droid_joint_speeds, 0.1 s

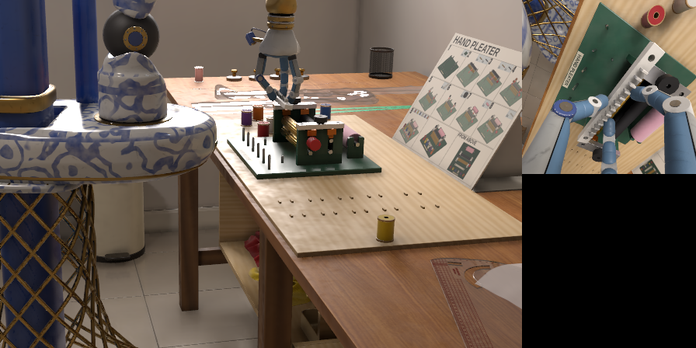R joints -16 12 12 127 -3 42 15, 361 160 946, -2 0 -100, 96 26 -2, 39, tips 0 -10 145, 31 22 147, -30 18 147. Torso joints 536. Base. Camera 296 -1752 1338, 2 96 -29, 100 -1 2

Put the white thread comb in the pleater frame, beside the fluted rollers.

[0.11, 0.36, -0.14, 0.33, -0.13, -0.66, -0.06, 0.83, 0.000, 0.000, 0.000, 0.000, 0.000, 0.000, 0.000, 0.000, 0.000, 0.000, 0.000, 0.000, 0.00]
